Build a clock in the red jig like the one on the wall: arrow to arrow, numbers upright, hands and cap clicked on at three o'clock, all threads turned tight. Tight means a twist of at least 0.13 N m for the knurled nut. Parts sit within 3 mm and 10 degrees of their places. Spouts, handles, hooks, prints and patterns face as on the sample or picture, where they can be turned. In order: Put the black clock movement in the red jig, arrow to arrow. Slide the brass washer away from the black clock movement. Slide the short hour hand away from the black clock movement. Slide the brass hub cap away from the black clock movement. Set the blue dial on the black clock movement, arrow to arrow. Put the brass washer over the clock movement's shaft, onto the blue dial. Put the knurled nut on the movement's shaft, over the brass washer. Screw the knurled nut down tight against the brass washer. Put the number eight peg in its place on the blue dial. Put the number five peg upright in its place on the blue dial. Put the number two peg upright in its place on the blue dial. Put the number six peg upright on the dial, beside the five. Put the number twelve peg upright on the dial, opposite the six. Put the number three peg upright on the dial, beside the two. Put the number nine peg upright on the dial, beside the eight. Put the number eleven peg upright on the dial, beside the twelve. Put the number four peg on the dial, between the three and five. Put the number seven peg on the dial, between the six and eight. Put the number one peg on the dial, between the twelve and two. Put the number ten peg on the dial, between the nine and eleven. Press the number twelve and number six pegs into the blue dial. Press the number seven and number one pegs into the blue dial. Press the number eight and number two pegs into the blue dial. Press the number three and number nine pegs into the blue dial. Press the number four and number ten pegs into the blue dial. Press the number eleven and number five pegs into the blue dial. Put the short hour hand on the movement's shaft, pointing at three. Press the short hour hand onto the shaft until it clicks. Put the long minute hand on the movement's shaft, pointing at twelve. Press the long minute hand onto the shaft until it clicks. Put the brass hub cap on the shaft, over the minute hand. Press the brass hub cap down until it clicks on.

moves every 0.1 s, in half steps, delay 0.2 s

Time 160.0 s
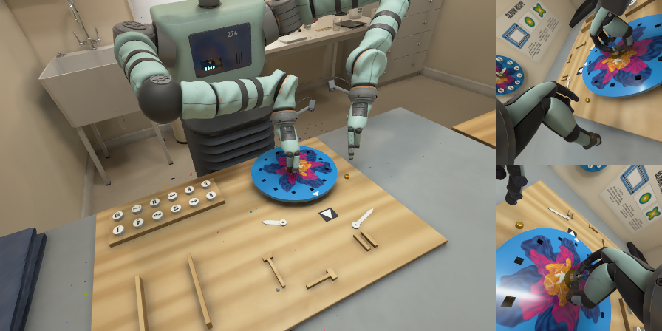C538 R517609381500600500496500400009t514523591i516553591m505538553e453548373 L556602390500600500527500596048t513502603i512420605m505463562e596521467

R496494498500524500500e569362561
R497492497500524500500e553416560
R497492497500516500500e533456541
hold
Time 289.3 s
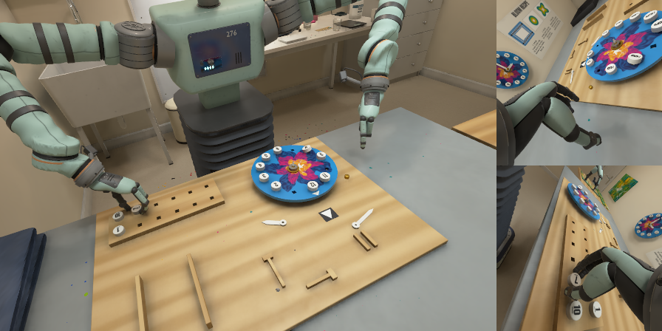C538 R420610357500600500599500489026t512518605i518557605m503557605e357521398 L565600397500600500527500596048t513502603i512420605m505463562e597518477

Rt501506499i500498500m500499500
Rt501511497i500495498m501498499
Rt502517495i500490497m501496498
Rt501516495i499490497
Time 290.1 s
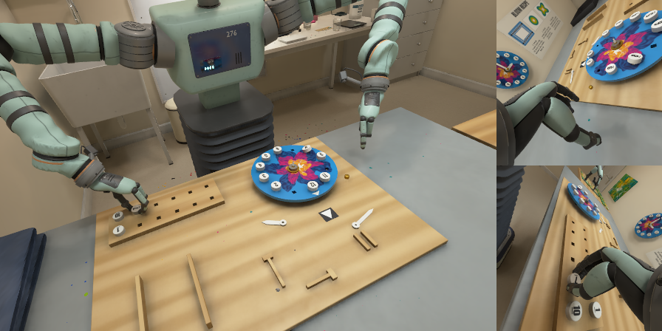C538 R420609357500600500599500489017t513525604i518554605m503554605e357521398 L565600397500600500527500596048t513502603i512420605m505463562e597518477

R545430524500480500500
R575452536500466500500
R601482545500454500500e550494434
R610496550501450499500e566496418
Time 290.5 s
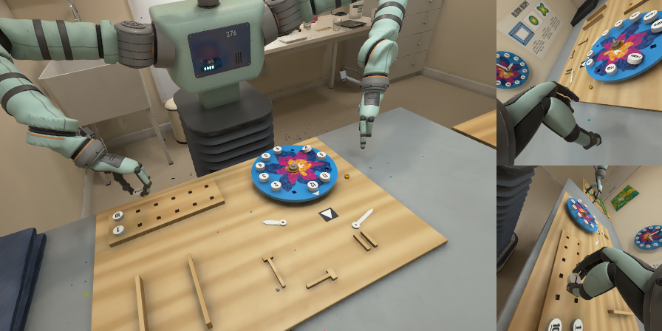C538 R430597361500600499600500505016t513525604i518554605m503554605e357519398 L565599397500600500527500596048t513502603i512420605m505463562e597518477

R610496550501450499500e579500417
R610498553501450499500
R610496556500450500500
R610496556499450499500
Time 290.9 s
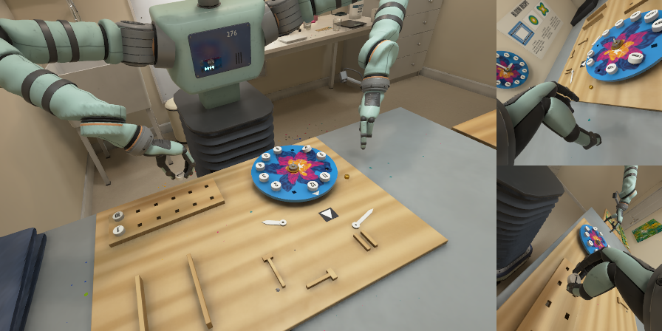C538 R451597371500600500593500538016t513525604i518554605m503554605e369518385 L565600397500600500527500596048t513502603i512420605m505463562e597518477

R610496553500450497500e619512440
R612498551501450499500e629512450
R612498551500450497500e635518463
R610498553500450497500e631532475
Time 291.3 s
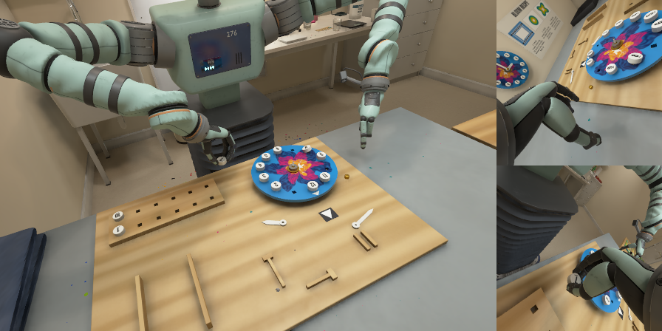C538 R476597382499600500572500570016t513525604i518554605m503554605e393519370 L565599397500600500527500596048t513502603i512420605m505463562e597518477

R609496551500450497500e631552487
R609496551500452497500e629566499
R605500550499454499500e628572514
R591512544499458499500e615568526
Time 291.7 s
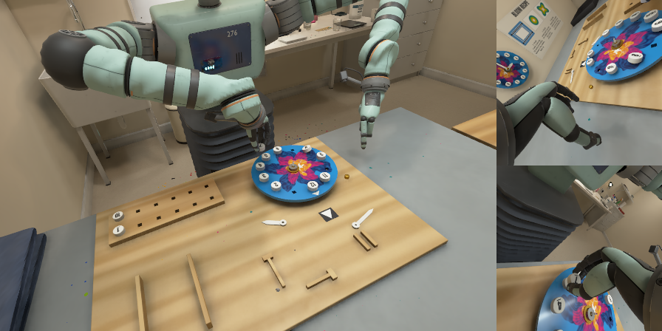C538 R500597393500600500540500592016t513525604i518554605m503554605e422526364 L565600397500600500527500596048t513502603i512420605m505463562e597518477

R571524535500468497500e592564531
R539532518500482497500e555550523
R511532506
R497520500
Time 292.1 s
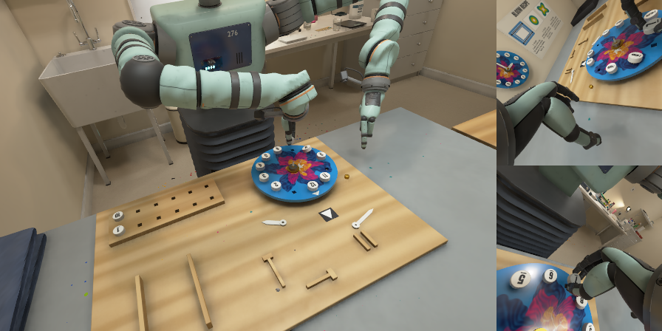C538 R520602403500600500511500599016t513525604i518554605m503554605e449542370 L566600397500600500527500596048t513502603i512420605m505463562e597518477

hold
R497498500500500500500
hold
hold
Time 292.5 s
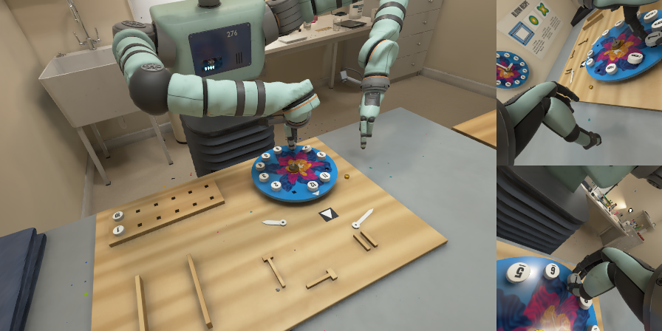C538 R520604402500600500511500599016t513525604i518554605m503554605e450544371 L565600397500600500528500596048t513502603i512420605m505463562e597518477

R499500499
R499502499
R497502500
R497504500
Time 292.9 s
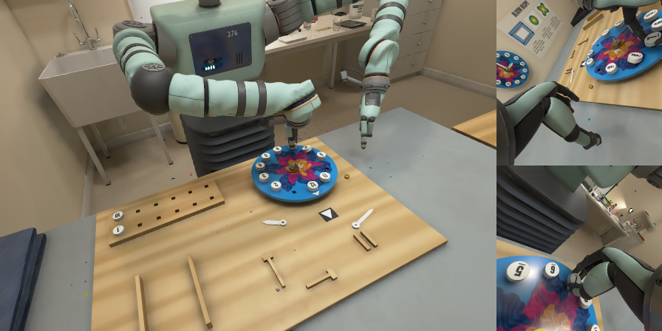C538 R520605402500600500511500599016t513525604i518554605m503554605e450544371 L566600397500600500527500596048t513502603i512420605m505463562e597518477

R497504500
R499504501
hold
R496500501
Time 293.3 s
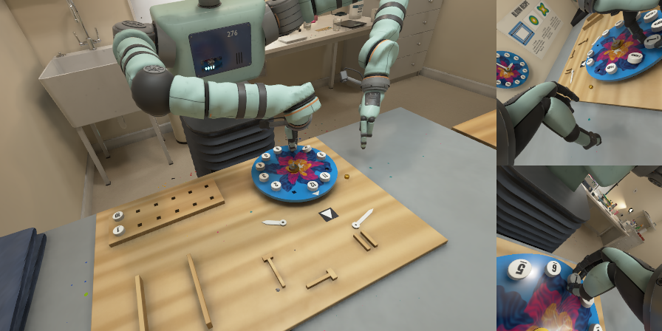C538 R520606402500600500511500599016t513525604i518554605m503554605e450545371 L565600397500600500527500596048t513502603i512420605m505463562e597518477

hold
hold
Rt501510497i500492498m500496498
R497496500t500504499i500497499m500498499
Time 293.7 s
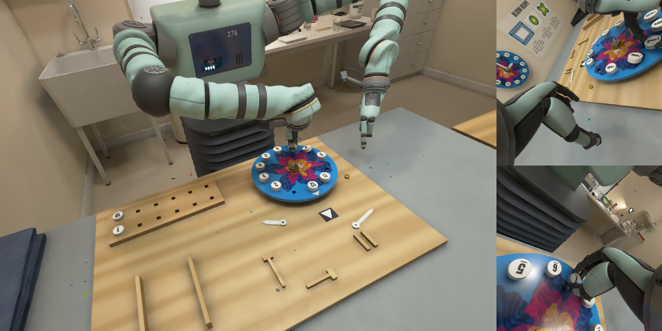C538 R520606402500600500511500599016t513525604i518554605m503554605e450545371 L566600397500600500527500596048t513502603i512420605m505463562e597518477

R497494500t500499500i500501500m500501500
R497490500t500499500i500501500m500501500
R496474501t500498500i500502500m500502500
R489458497t500498500i500502500m500502500
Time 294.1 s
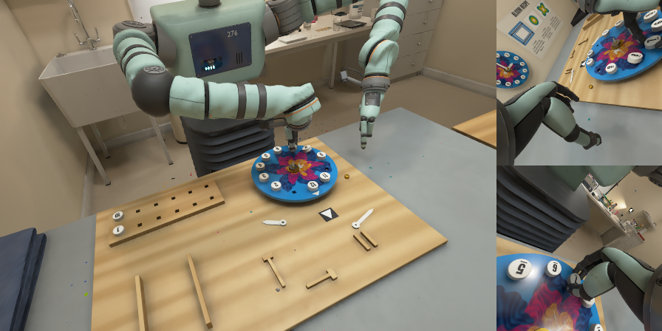C538 R520606402500600500511500599020t512523604i518556605m503555605e450545371 L566600397500600500527500596048t513502603i512420605m505463562e597518477

R461454479500502500500t500495500i500505500m500506500
R429460463500506500500t500495500
R404478448500508500500e403480470
R391492440500510500500i500502500e390486477
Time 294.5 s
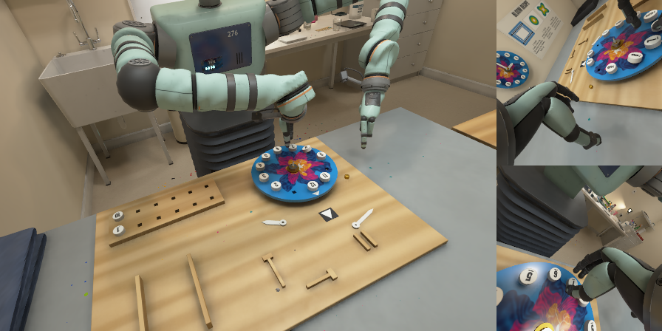C538 R512597397500600500513500599028t512519604i518560605m503560605e441540367 L566600397500600500528500596048t513502603i512420605m505463562e597518477

R389498437501510501500e389492487
R389498437501510501500e391492495
R387498439501510501500e394492504
R386500437500510503500e398492511
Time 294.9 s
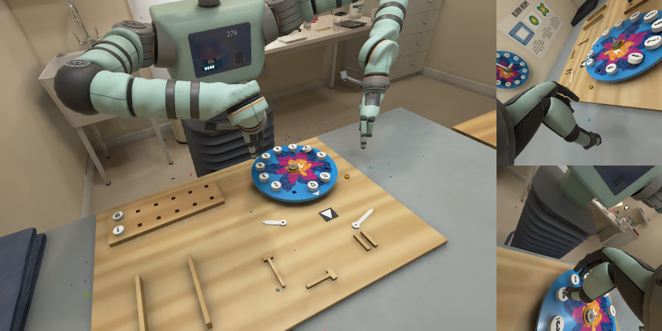C538 R489596384501600500521500598031t512518604i518562605m503561605e416537363 L565600397500600500527500596048t513502603i512420605m505463562e597518477

R387500436499510501500e408490519
R387498439500510500500e413490524
R387498439501510501500e420488529
R386500437500510503500e431492529
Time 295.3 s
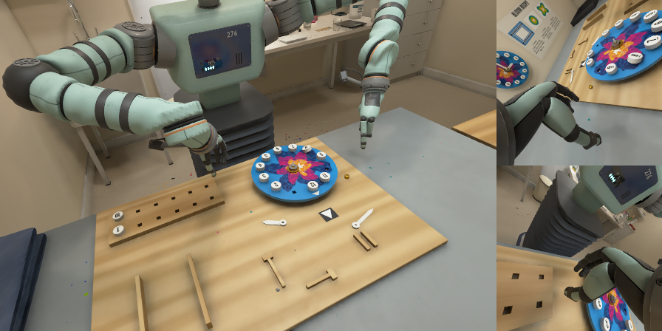C538 R465596370501600500529500596031t512518604i518562605m503562605e393534368 L565600397500600500527500596048t513502603i512420605m505463562e597518477

R387498436500510503500e444488528
R389498437499510501500
R394498440499510501500e455512526
R398500442500510503500e458554523
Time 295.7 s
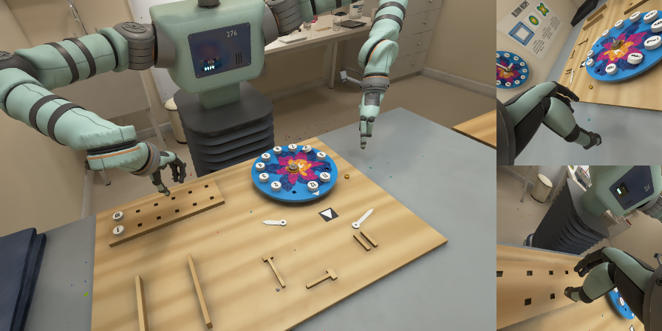C538 R440596356501600500536500593031t512518604i518562605m503562605e379531374 L565600397500600500527500596048t513502603i512420605m505463562e597518477

R401510445500508503500e468572519
R404522448499508501500e480572516
R430538464499506501500e496558507
R464552485e506546500
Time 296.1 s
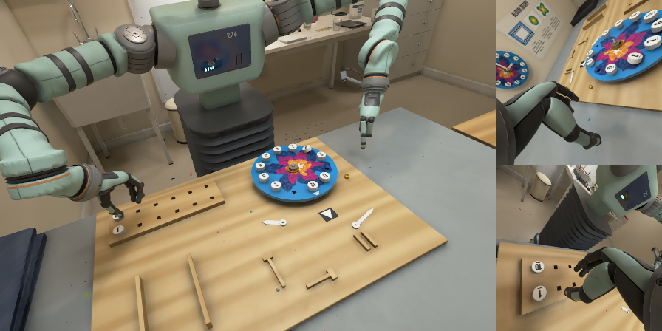C538 R419599343501600500542500591031t512518604i518562605m503562605e371544379 L565599397500600500527500596048t513502603i512420605m505463562e597518477

R489550497499502501500
R499538501
R500520503
R500506503
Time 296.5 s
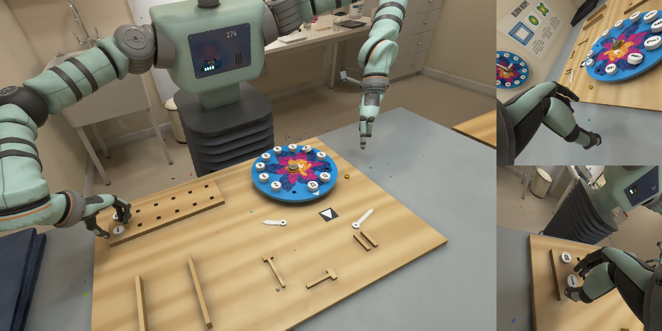C538 R414609341500600500544500590031t512518604i518562605m503562605e371550380 L565600397500600500527500596048t513502603i512420605m505463562e597518477

R500500503500500500500
R500498503
Rt500501500i500499500m500499500
Rt500504500i500496500m500495500
hold
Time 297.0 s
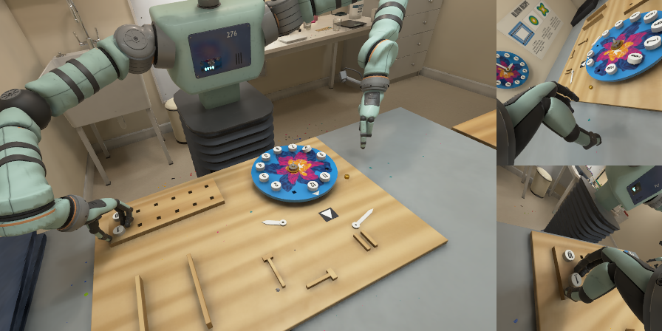C538 R414610341500600500544500590031t512518604i518561605m503561605e372552380 L565600397500600500527500596048t513502603i512420605m505463562e597518477

Rt500504500i500496500m500495500
Rt500503500i500495500m500495500
Rt500503500i500495500
Rt500503500i500495500m501500500
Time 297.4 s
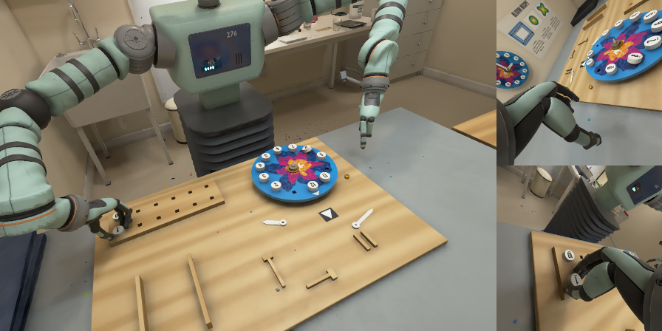C538 R415610341500600500544500590022t513522604i518559605m503556605e372552380 L565600397500600500527500596048t513502603i512420605m505463562e597518477

Rt500503501i500495500
Rt500502499i500497499m500497499
Rt501508498i499493498m500494499
R499498501t502514495i499490496m500492497
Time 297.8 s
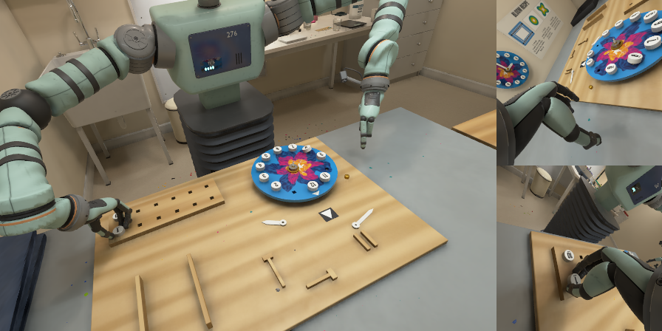C538 R415610341500600500544500590020t513524605i518556606m504556605e372552380 L565600397500600500527500596048t513502603i512420605m505463562e597518477

R499484501
R501464501t501515495i500490497m500492497
R514442503
R532430508t500510497i500494498m501495498e507484493
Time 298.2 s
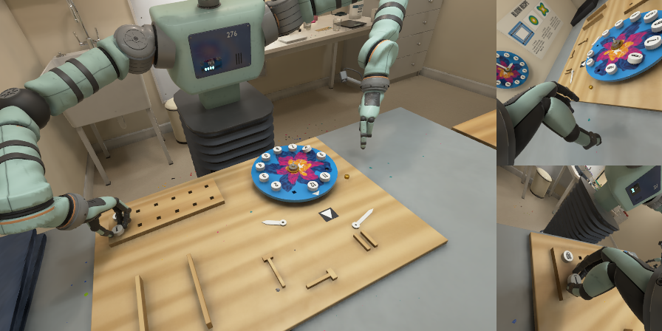C538 R415607341500600500544500590016t513525604i518553605m503554605e371550380 L565600397500600500527500596048t513502603i512420605m505463562e597518477

R566446515e523514487
R597474521t500512496i499493498m501494498e543534476
R611492522t501515496i499492498e555530470
R615496523t501510498i499495499m500495499
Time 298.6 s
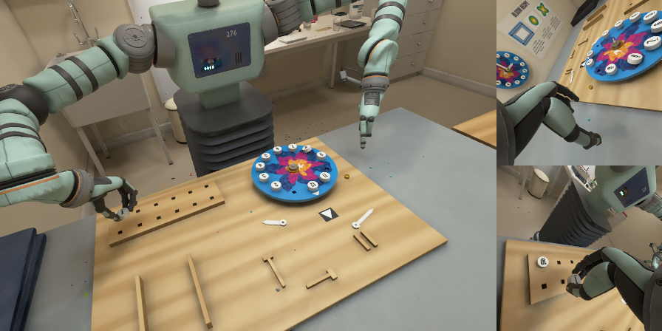C538 R428597343500600500544500590017t513524604i518553605m504554605e376551377 L565599397500600500527500596048t513502603i512420605m505463562e597518477

R614496524t501512497i499494498m500494498
R611496524t501513496i499492498
R613496523t501515495i499491497m500493497
R613498523
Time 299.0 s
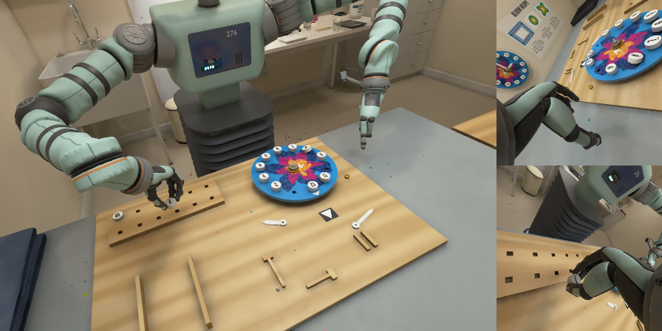C538 R450597348499600500544500590017t513524604i518553605m503554605e386554372 L565600397500600500527500596048t513502603i512420605m505463562e597518477

R613498523i500491497
R613498523
R613496523
R613496523
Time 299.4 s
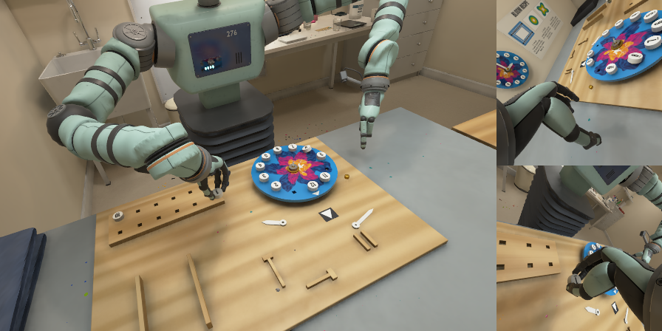C538 R479597353499600500544500590016t513525604i518553605m503554605e409558367 L565600397500600500527500596048t513502603i512420605m505463562e597518477

R613498523
R610500523
R596510520
R579524516
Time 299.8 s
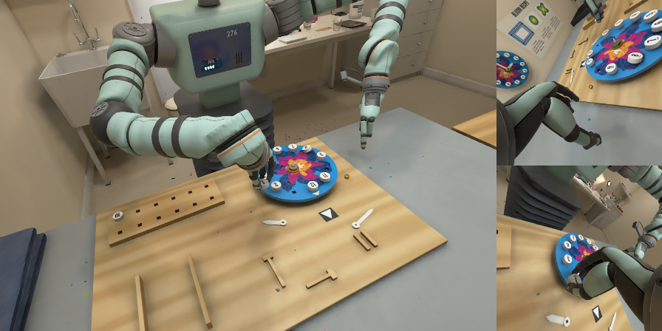C538 R501597357499600501544500590016t513525604i518553605m503554605e426558367 L565600397500600500527500596048t513502603i512420605m505463562e597518477

R545530510
R514530503
R500522500t500513496i499493498m501494498
Rt500510497i499495498m501495498
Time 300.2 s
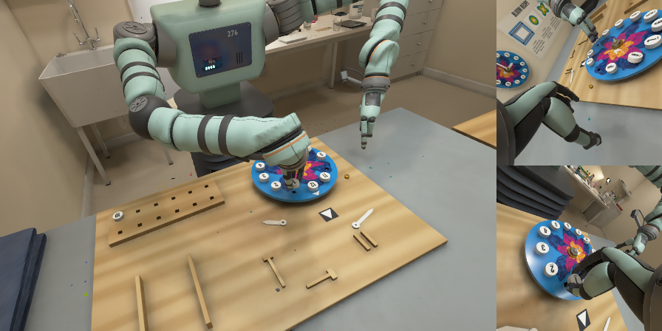C538 R515603360500600500544500590016t513525604i518553605m503554605e444560371 L566600397500600500527500596048t513502603i512420605m505463562e597518477

hold
hold
R496498501i500495499
R496500501
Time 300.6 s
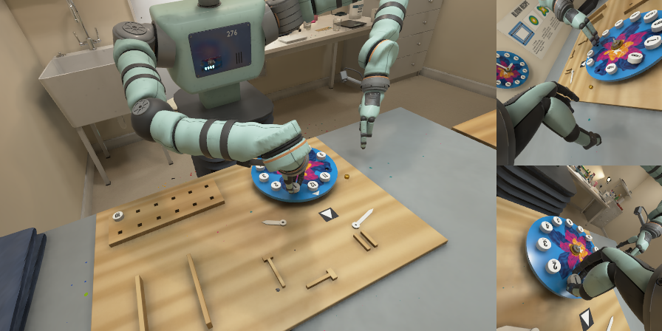C538 R515604360500600500544500590017t513524604i518553605m503554605e444560372 L565600397500600500527500596048t513502603i512420605m505463562e597518477

R496502501
R496504501
R497504503
R497502503
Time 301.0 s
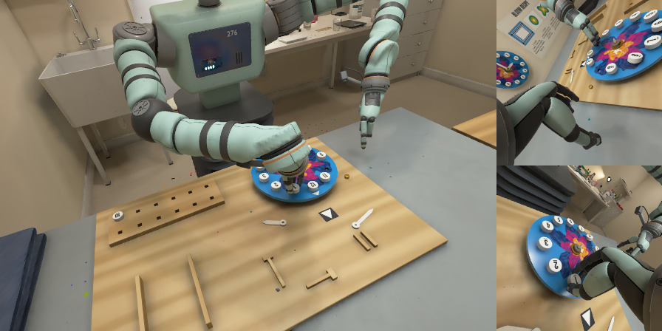C538 R515605360500600500544500590017t513525604i518553605m503554605e444561372 L565600397500600500527500596048t513502603i512420605m505463562e597518477

hold
Rt500511497i499494498m500494498
Rt501513497i499493498
Rt501514496i499492498m500493498
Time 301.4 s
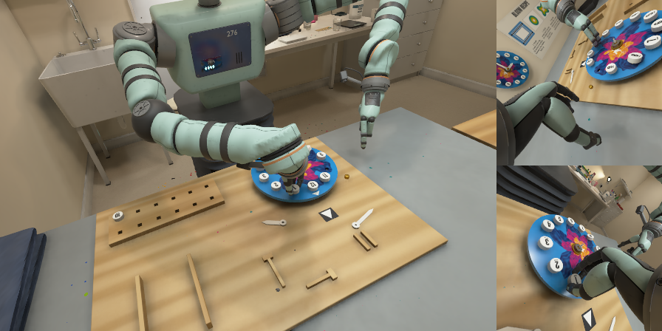C538 R515606360500600500544500590017t513525604i518553605m503554605e444561372 L566600397500600500527500596048t513502603i512420605m505463562e597518477

Rt501511497i500494498m500495498
Rt500504499i500498499m500498499
Rt500499500i500501500m500501500
R499496501t500498500i500501500
R497492503t500498500i500502500m500502500
R496476501t500498500i500502500m500503500
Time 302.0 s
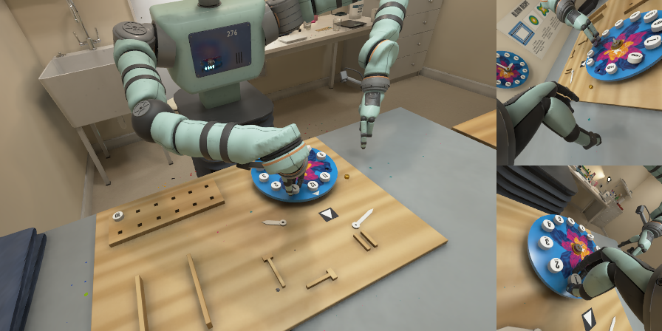C538 R515606360500600500544500590019t513523604i518555605m503555605e444561372 L565600397500600500527500596048t513502603i512420605m505463562e597518477

R487458501t500495500i500506500m500506500
R455456499500504500500
R419462496500508500500m501503500
R391478493501510499500t500498500
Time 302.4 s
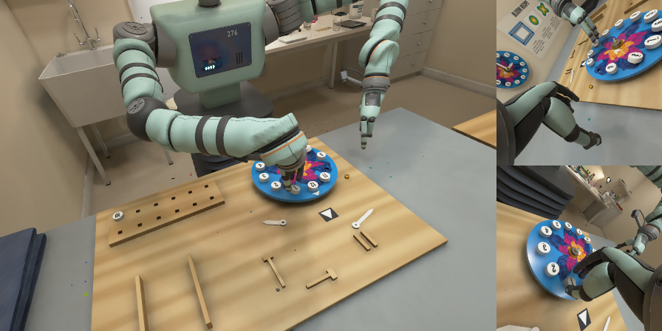C538 R511599360500600500545500589028t513519604i518560605m503561606e438559369 L566600397500600500528500596048t513502603i512420605m505463562e597518477

R377492492501510499500
R371498492501512501500
R371498492501512501500i499501500
R373498494501512501500
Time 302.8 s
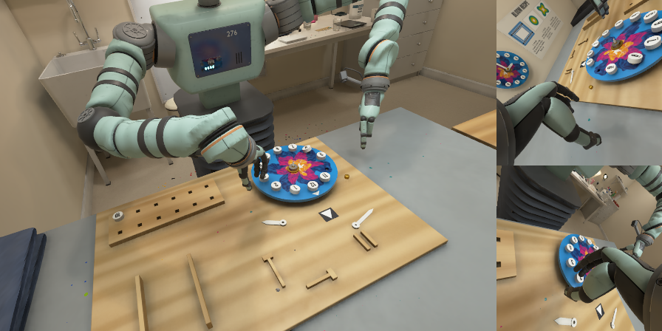C538 R486596358501600499552500585031t512518604i518561605m504561606e411560367 L565600397500600500528500596048t513502603i512420605m505463562e597518477

R373498494501512501500
R374498492501510501500
R374498492501510501500
R373500494501512501500
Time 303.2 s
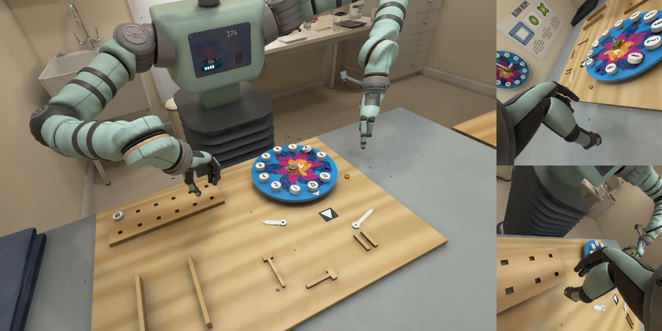C538 R459596356501600499560500580032t512517604i517562605m504561606e385558373 L565600397500600500527500596048t513502603i512420605m505463562e597518477

R373500494501512501500
R374498492501512501500
R374500492501512501500
R381512494501510501500
